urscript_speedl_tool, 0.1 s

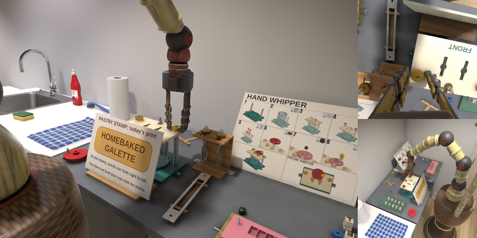R -1 272 735, -1 100 -1, -93 0 36, 41. Base. Camera 448, 1 33 95, 100 -3 0

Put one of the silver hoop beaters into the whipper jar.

speedl(in_tool([0.002, -0.010, -0.060, 0.00, 0.01, -0.09]), a=5)
rq_move(176)
set_base([0.000, 0.000, 0.00])
